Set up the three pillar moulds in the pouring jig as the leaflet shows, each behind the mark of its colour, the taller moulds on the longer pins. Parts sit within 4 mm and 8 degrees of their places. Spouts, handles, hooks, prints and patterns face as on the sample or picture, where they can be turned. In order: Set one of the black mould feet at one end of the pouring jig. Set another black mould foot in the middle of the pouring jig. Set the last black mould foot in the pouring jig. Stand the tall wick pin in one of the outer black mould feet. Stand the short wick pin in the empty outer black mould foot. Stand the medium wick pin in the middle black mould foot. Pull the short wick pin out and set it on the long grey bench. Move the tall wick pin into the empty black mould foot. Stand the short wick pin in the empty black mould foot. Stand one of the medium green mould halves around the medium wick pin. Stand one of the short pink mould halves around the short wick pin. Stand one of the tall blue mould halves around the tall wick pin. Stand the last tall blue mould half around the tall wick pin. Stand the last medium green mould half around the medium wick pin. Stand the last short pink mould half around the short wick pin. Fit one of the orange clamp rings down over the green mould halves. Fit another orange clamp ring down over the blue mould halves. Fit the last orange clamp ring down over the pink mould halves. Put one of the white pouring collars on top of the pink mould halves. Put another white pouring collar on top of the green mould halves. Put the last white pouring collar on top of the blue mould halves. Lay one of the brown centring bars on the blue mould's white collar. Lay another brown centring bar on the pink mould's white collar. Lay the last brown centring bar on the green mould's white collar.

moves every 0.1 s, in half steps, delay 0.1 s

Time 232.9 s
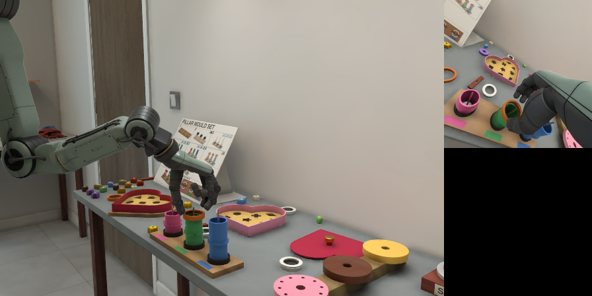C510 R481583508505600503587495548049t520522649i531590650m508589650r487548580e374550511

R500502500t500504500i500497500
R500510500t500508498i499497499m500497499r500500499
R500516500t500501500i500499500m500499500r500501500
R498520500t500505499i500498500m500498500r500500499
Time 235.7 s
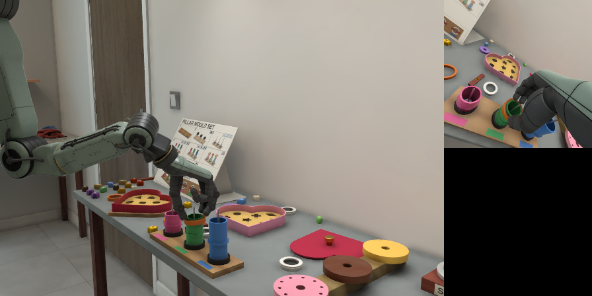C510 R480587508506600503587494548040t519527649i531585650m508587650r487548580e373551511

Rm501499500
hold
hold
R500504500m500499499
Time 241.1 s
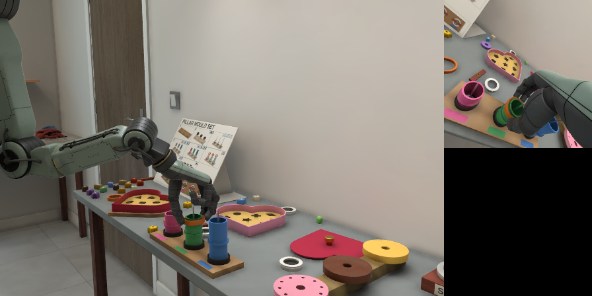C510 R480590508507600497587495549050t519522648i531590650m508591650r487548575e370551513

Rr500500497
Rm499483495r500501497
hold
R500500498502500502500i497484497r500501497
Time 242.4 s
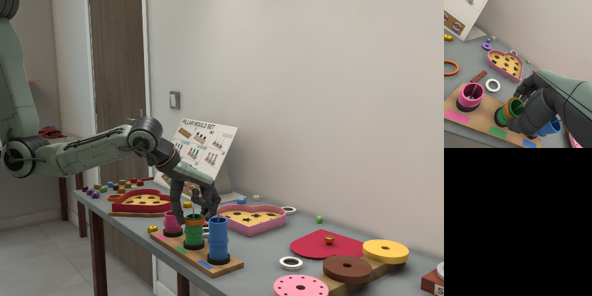C510 R480590508502600501587498549049t519522649i531590650m507591650r487551567e374550511

hold
Ri500501500m500501500
Rt500500499i500501500m500501500
Rt500498500i500503500m500503500
Rt500495500i499505500m500505500r500499504
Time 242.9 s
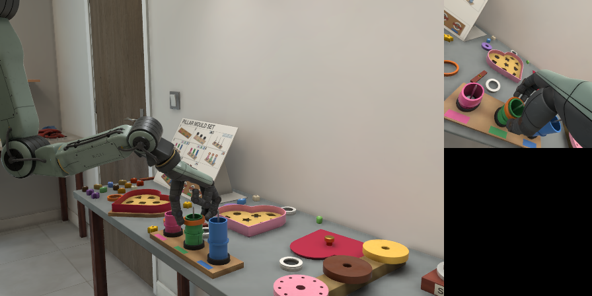C510 R480591508502600501587498548054t519520649i531592650m507593650r487551567e374550511

Ri499504500r500499506
R500500500t500498500i500501500m501501500r500499506
Rt500501500i500499500m501498500r500499507
Rr500499506
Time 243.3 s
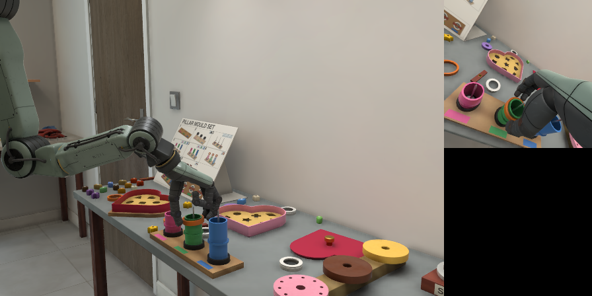C510 R480591508502600501587498548062t519516649i531596650m508597650r487550573e374550511

Rr500499505
Rr500499503
hold
R500498500
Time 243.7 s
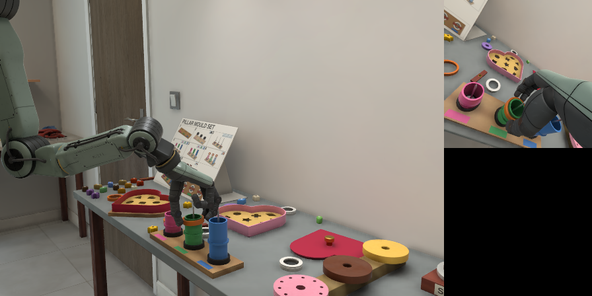C510 R480591508502600501587498548060t519517649i531595650m508595650r487549579e374550511

R500492500
R500484500502500498500
R500480500503500496500
R498482500503500495500
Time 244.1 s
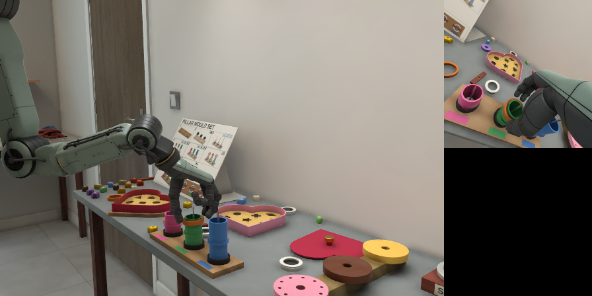C510 R480588508503600502587497548060t519517649i531595650m508595650r487548580e374550511

R498488500
hold
hold
hold
Rt500499500i500501500m500502500
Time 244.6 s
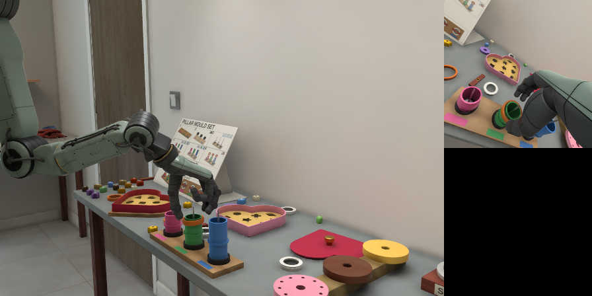C510 R480586508505600503587494548060t519517649i531595650m508595650r487548580e373551511

hold
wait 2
R500510500496500497500
R500518500495500497500
R500520502495502497500
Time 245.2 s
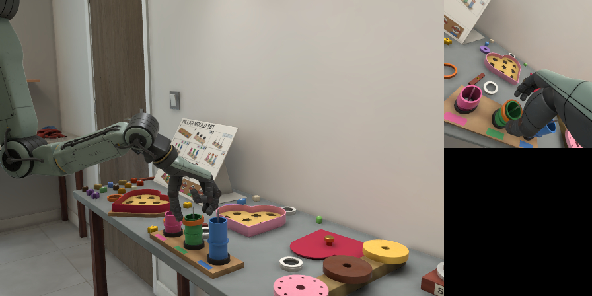C510 R480588508506600501587494549061t519516649i531596650m508597650r487548580e373551511

R500516502495502497500
R500510502496500497500
hold
hold
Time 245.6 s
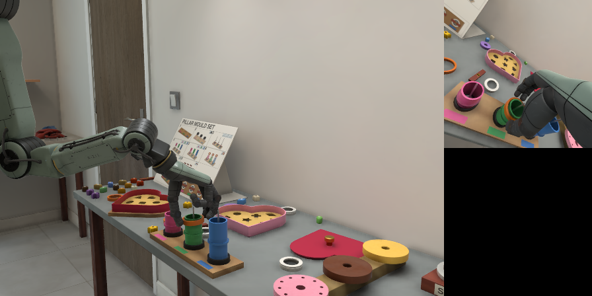C510 R480591508508600498587494548061t519516649i531596650m508597650r487548580e370551512

hold
Rt500504500i500496500m500497500
Rt500507500i500493500m500493500
Rt500510500i500490500m500490500
Rt500511500i500489500m500489500
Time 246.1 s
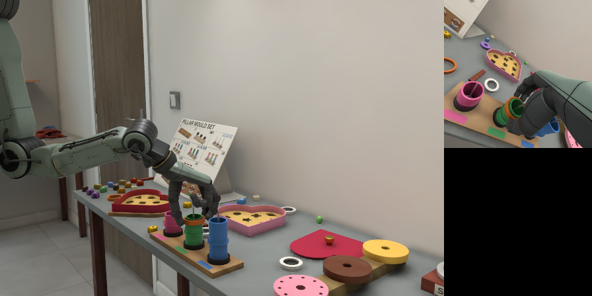C510 R480591508508600498587494548054t519520649i531592650m508593650r487548580e370551513

Rt501505499i500497499m500498499
Rt502519496i499493498m499494497r500500497
Rt503532493i498488497m499489496r500500496
Rt503534492i498485497m499486496
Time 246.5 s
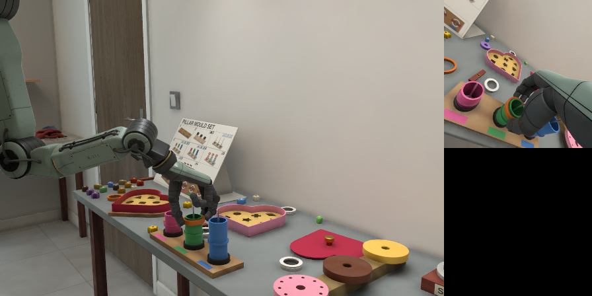C510 R480591508508600498587494548051t519521648i531590650m508591649r487548578e370551513

Rt503533492i498482497m500484496r500500496
hold
Rt503533491r500500497
Ri498482496r500501497
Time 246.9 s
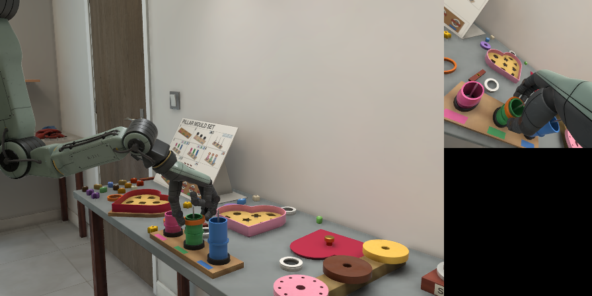C510 R480591508508600498587494548049t519522649i531590650m508591649r487548574e370551513

hold
R500500500502500502500r500501497
R500502498503500505500
R502504498503500507500r500501497
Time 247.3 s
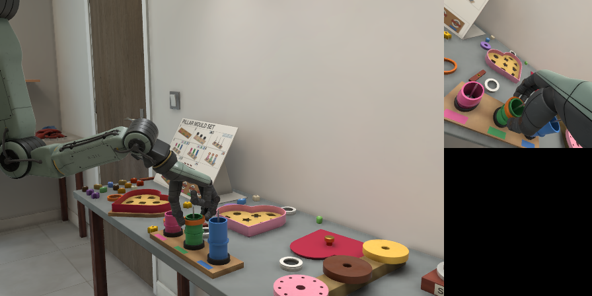C510 R480591508507600499587495548049t519522649i531590650m508591650r487550570e371551512

R504506499502500509500
hold
R500506500501500504500r499501499
hold
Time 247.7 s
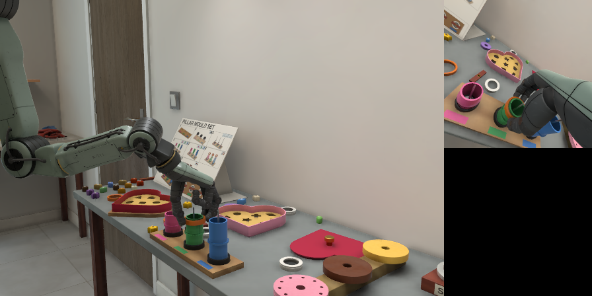C510 R481591508503600501588497548049t519522649i531590650m508590649r487550568e374550511

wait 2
Rt502526494i498487497m500488497
Rt501509499i499495499m500496499
Rt500499500i500501500m500501500
hold
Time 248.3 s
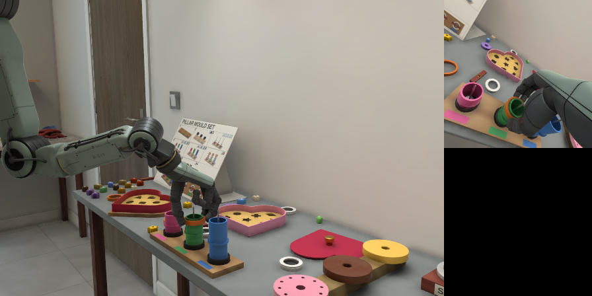C510 R481591508502600501588498548051t519521649i531590650m508591649r486551567e374550511

Ri500501500m500501500
Rt500501500i500501500m500501500
Rt500498500i500503500m500503500
Rt500495500i500505500m500506500r500499503
Rt501496500r501498507
